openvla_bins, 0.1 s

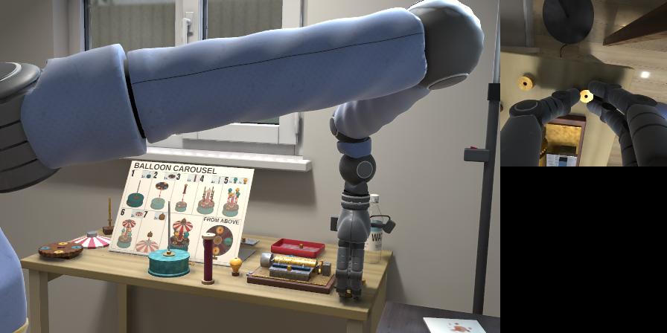R 218 261 1244, -3 99 15, -28 14 -95, 10, tips 0 -16 176, 15 16 178, -15 16 178. Camera 446, 2 -99 -14

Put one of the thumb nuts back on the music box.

128 126 128 128 128 128 0 128 128 128 128 127 128 128 128 128
